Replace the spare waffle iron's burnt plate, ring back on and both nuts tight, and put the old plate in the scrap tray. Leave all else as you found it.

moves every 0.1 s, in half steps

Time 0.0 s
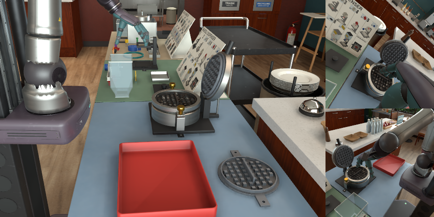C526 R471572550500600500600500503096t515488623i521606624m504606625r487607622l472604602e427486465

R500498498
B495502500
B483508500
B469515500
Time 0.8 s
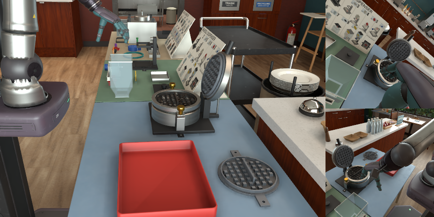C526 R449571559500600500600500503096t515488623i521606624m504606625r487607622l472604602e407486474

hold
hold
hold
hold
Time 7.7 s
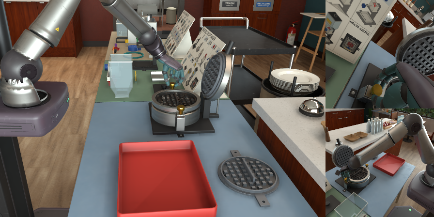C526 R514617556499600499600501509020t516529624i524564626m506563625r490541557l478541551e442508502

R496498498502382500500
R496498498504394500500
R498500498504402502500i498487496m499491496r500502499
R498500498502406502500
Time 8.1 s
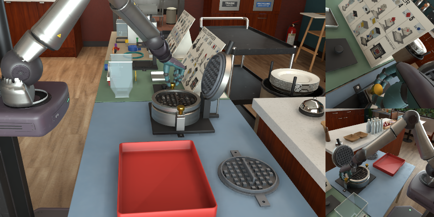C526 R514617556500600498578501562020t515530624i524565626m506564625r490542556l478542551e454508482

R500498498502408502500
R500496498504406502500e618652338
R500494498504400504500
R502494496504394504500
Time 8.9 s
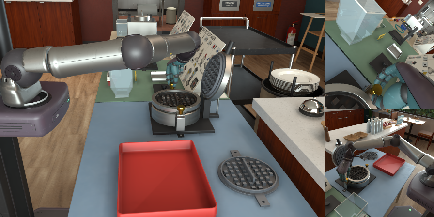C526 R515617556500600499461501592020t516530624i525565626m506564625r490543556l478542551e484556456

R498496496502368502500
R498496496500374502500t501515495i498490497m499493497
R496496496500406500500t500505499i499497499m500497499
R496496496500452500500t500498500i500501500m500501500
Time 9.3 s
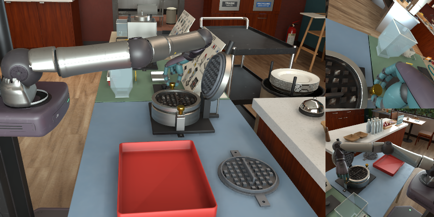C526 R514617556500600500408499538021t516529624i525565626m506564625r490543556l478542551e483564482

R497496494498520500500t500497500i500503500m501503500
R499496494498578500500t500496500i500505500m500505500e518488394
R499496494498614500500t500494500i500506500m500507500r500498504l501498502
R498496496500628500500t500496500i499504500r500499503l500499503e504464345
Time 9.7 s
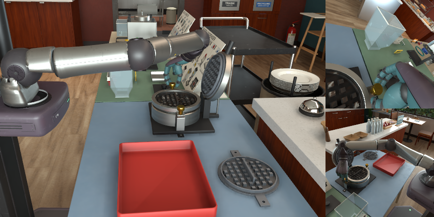C526 R515617556500600499426501567031t516525624i525570626m506570626r490543557l478541552e485562470

R496496498500632500500i499501500m500502500r500498507l501498506
R494496499502632500500r500500504
R494496499502624500500t499500500m500499500r500500504l500500503
R494500497502616498500r500500502l500500502e451360486
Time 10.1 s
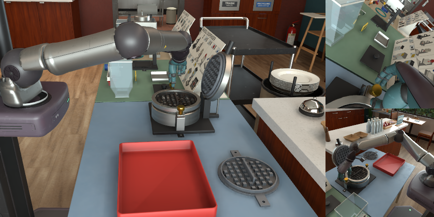C526 R514616556499600498503502600034t515522624i524571626m506571625r490541563l478540557e481547451

R496502496502608498500r500500502l500500502
R494502499502600498500
R496500498502596500500r500499501
R496496498502594500500r500499501
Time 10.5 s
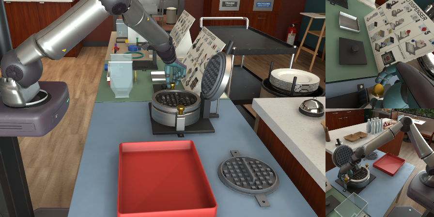C526 R514618556499600499560502580034t515522624i524571626m506571625r490541565l478539559e469520463

R498494498502594498500
R500490498500596498500
R500490498500606498500e402472640
R502492498500618498500e429500619
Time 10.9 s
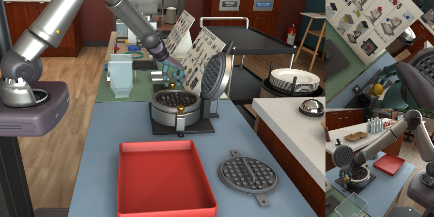C526 R514617556498600500595502532034t515522624i524571626m506571625r490540566l478539559e449506490

R500496500498626496500e456524607
R498498500496630496500
R496500500496632498500
R494502499498632500500
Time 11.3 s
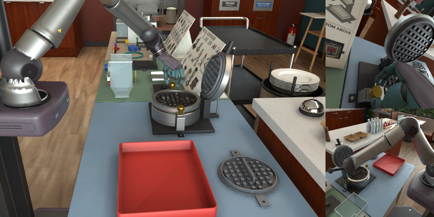C526 R515616556500600501594500465034t515522624i524571626m506571625r490540566l478539559e443512507

R494502499498632502500
R494502499498632502500
R492504501496632502500e553626555
R492504501498628504500t500505500i500493500m500495500
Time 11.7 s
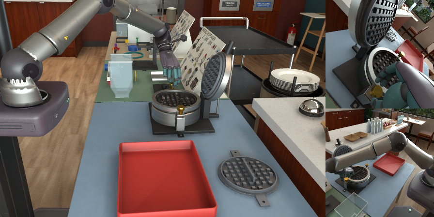C526 R515616556501600501540500408034t515522624i524571626m506571625r490540566l478539559e448528519

R494504497498596504500
R494502497498558504500t500505500i500493500m500495500
R494502497498526504500t500505500i500493500m500500499
R494502499500510502500i500498499
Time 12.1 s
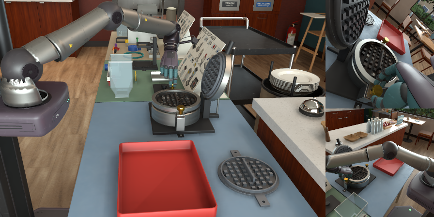C526 R514616556500600499495499400023t515528625i524564627m506567625r490540566l478539559e454542522

R496502498t500503499i499496498m500497499
Rt501510497i498492497m500493499r500500499l501500499
Rt502517495i498488497m500490498r500500497l501500497
R496500498500494502500t502519494i498487497m499491497
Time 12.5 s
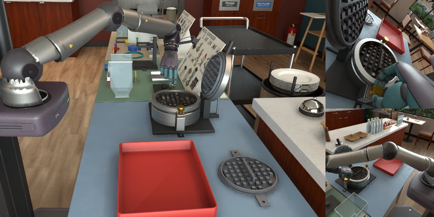C526 R514616556500600500495500400020t515529624i524563626m507565625r490540564l479539558e454543522

R496500498500460500500r500500497
R496500498502418500500t502519494r500500497l500500498
R496498496502384500500m500492497l500500498
R496498496500372500500i498488496r500500497l500501498e450384454
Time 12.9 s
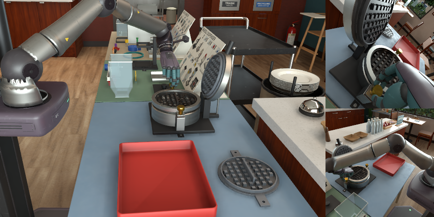C526 R514616556500600500542500409020t515529624i524563626m506564625r490540560l479540555e449530520

R496500496500368500500
R496500496500366500500r500501497l500501498
R496498496500366500500
R496498496500366500500
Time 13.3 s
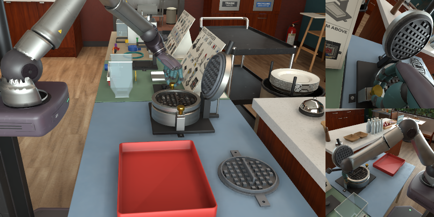C526 R514616556500600500591500458019t515529624i525562626m506564625r490541558l478541553e442513509

R496498496500368500500i497489496m500493497r499501499l500501498
R495500494502370500500e533466401
R495500494502378500500
R497500494502390500500r500501499
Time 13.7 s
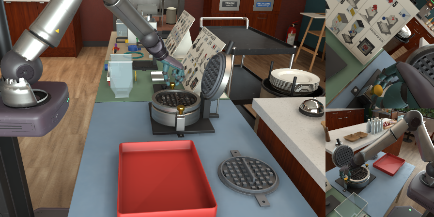C526 R514617556499600499591501541020t516529624i524563626m506564625r490542557l478542551e447506493

R498500496502400500500
R498500496502404500500
R500498496502406500500
R502498496502404500500
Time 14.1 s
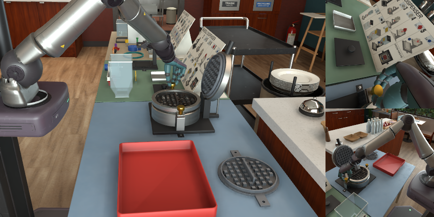C526 R514617556500600498554502584020t515529624i524563626m506564624r490542556l478542551e465516468

R502496496502398502500
R503496494504392502500
R503496494504384502500e567678464
R504496496504376502500t500519494r500501500
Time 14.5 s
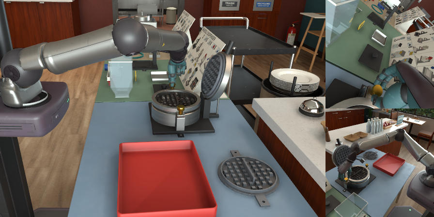C526 R514617556500600498491502600020t516529624i524563626m506564624r490542556l478542551e481545451

R502496496504370502500
R502496496504368502500
R502498498502368502500
R502498498502372502500t499515496i499490497m500494498
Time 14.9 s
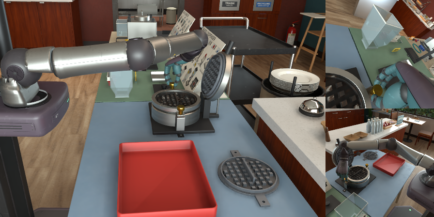C526 R514617556500600499430500571020t516530624i524564626m506564625r490543556l478542551e485561468

R500496498502402502500t499505499i499496499m500498499
Rt500499500i500501500m500501500
R500498496500512500500t500497500i499503500m500503500e505508486
R500498496498572498500t499495500i500504500m500504500
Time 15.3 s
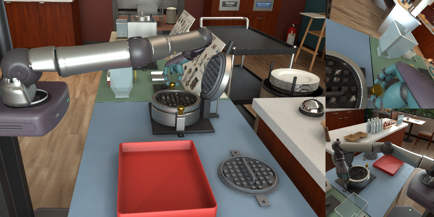C526 R515617556499600500411500545025t517527624i524567626m506567625r490543556l478542551e483564483

R499496494498612498500t499494500i499506499m500506500r500500503l500499501
R498494496500626500500t499496500i499505499r500498506l501498505
R496496496502630500500m500502500r500499504l500499504e489440362
R494498499502630500500i500501500r500498505l500499503
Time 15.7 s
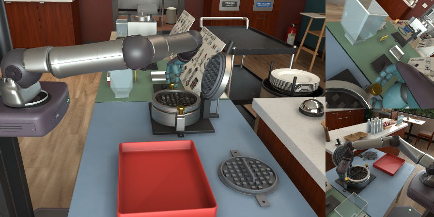C526 R515616556500600498465502594035t516523624i523573625m506572625r490542561l478540555e484557458

R494498499502624500500i500499500m500499500r500498504l501498503
R494498499502616500500i500498500e452366482
R496500496502608500500r500500502l501499502
R496500498502600498500l500500501
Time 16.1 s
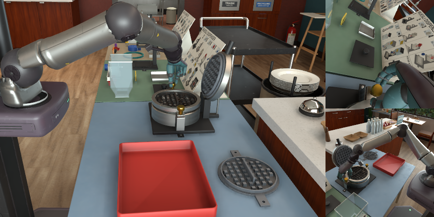C526 R514617556499600498526502596034t516522624i523571625m506571625r490540565l479538558e477535453

R496500498502596498500r500500501
R496498498502594498500l500501501
R498494498502596498500
R500490498500598498500l500501501e388436657
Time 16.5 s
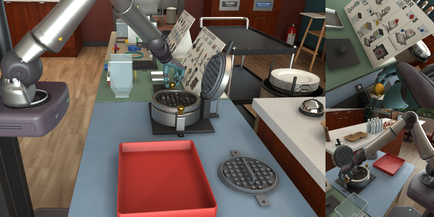C526 R513618556499600499579502561034t516522624i523571625m506571625r490540566l479539559e458510477

R502490500500608498500e406470639
R502492500500620498500e431500621
R500494502498628496500e456524611
R498498500498632498500
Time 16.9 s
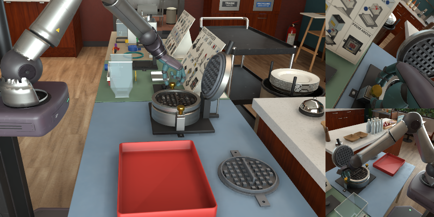C526 R514616556499600501600501494034t516522624i523571625m506571625r490540566l479539559e444507499

R496500500496632498500
R494502501496632500500
R492502501496632500500
R492502501498632502500
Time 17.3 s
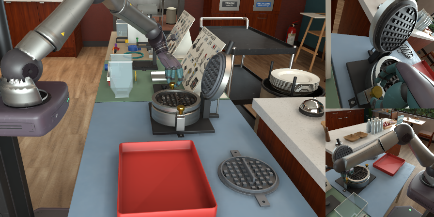C526 R515616556501600500565500424034t516522624i523571625m506571625r490540566l479539559e445519514

R494502501498632502500
R492504501498626504500t499504500i500496500m500496500
R492504499498596504500t499505500
R492502499498558504500i500496500m500496500
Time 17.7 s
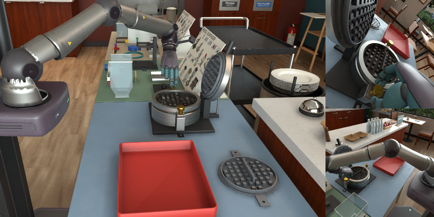C526 R515616556501600500506500400028t515525624i523568625m506568625r490540566l479539559e452538522

Rt500504500i500496500m500496500
R496500496500510502500t500504500i500496500m500496500
Rt500502500i500501500m501500500
Rt501506498i500497499m500498499
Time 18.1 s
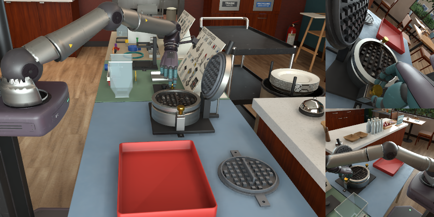C526 R514616556500600500495500400024t515528625i524566625m506566625r490540566l479539559e454542522

Rt501514496i499494498m500494498r500500497l500500498
R498500498500494500500t501514496i499493498m500493498l501500497
R498498498500460500500m500494498r500500497e485460491
R498498498500418500500i499493499r500500497l501501498
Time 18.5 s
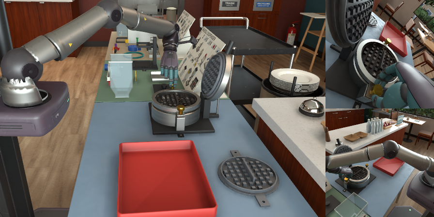C526 R514617556499600500508500400021t515529624i524565625m506565625r490540563l479539556e454540522

R496498496502386500500r500500497l501501498
R496498496502372500500r500500497l500500498
R496498496502368500500t501514496i499493498m500494498r500500497l500500498e459394444
R498498496500368498500t501516495i499492497m500493497l500500498
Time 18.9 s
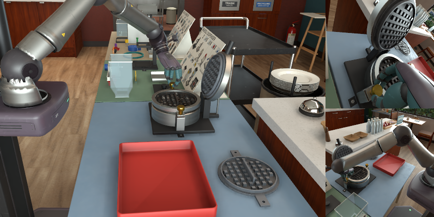C526 R514616556499600500575501433021t515529624i524564625m506564625r490540559l479540554e445520515

R498498496502370498500t501519494r500501498l500501498
R498498496502370500500t501520494i499492497m500493497r500501498l500501498
R498498496502370500500e510450413
R498498496502372500500t501519494r499501499l500501499
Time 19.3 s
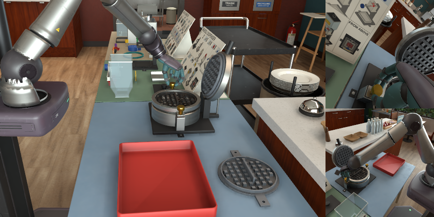C526 R514617556499600499600501507020t516530624i524565625m506564625r490541557l478541552e443508501

R498498496502380500500
R500500498502392500500
R500500498502400500500i498490498m499491497r500502499
R500500498502404502500
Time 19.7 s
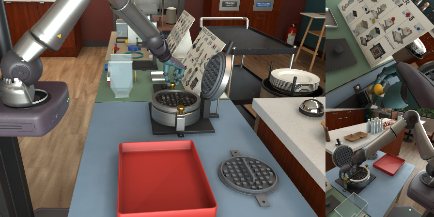C526 R514617556500600498574502567020t516531624i524565625m506565625r490542556l478542551e455508481

R502498498504404502500e630626319
R502496498504402502500
R504494496504400502500
R504494498504396504500
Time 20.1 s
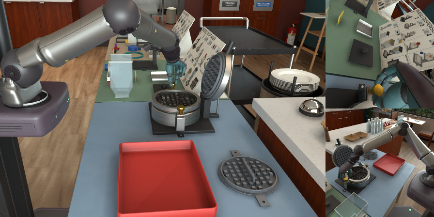C526 R514617556501600498523502597020t516530624i524565625m505564625r490543556l478542551e475531455

R504494498504388504500
R504496498504378504500
R502496498502372504500e532614581
R502496498502370504500t498518494
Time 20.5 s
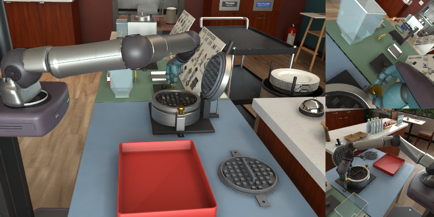C526 R514617556501600499460501592020t517530624i524565626m505564625r490543556l478542551e484556456

R500496498502370504500
R500496498500376502500t498513496i499492498m500494498
R498496498500406502500t499504499i500497499m500498499
R498496498500452502500t500499500i500501500m500501500
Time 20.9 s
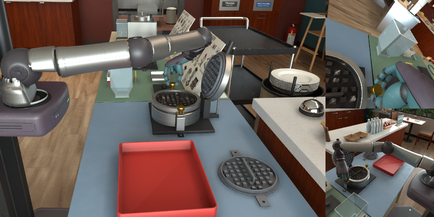C526 R515617556500600500409500542020t518530624i524566626m505564625r490543556l478542551e483563482

R498498496498520502500t500497500i499503500m500503500e504504478
R499498494498578500500t500495500i499505500m500505500
R499496494498614500500t498494500i499505499m500505500r500498504l501498502
R497494494500628500500t498496500i500503499r500499504l501497503e504462345
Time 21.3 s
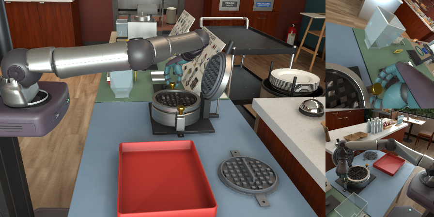C526 R515616556501600499432501574032t517524624i523571625m505570625r490542558l479540552e485561470

R494496497500632502500t498498500i500501500m501502500r500498507l500498505
R494498497502632502500i500499500
R494498497502624500500r500500503l500500503
R496500496502616500500r500500502
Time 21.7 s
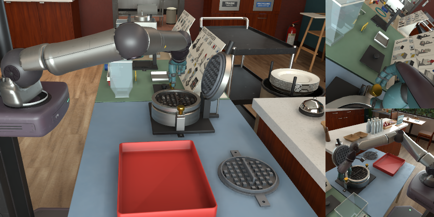C526 R514616556500600498503502600034t516523624i523571625m506571625r490541564l478539557e482547451

R496502498502608500500r500500502l501500502e437346538
R496502498502600500500
R496500498502596500500r500500502l500500502
R498496498502594498500r500500501
